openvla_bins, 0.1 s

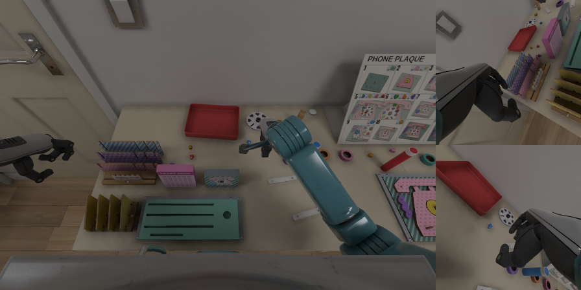R 142 -1 613, 5 53 84, 8 -85 53, 18, tips 17 24 106, 17 71 107, 6 44 74. L -390 53 484, 0 54 84, -50 73 -47, 17, tips 17 -24 106, 17 -70 108, 6 -44 74. Base. Head 0 57. Camera 1388, 0 -54 -84

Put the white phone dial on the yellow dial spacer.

132 113 140 128 127 128 48 128 128 128 128 128 128 128 128 128 128 128 128 128 128 128 46 128 128 128 128 128 128 128 128 128 128 128 128 128 128
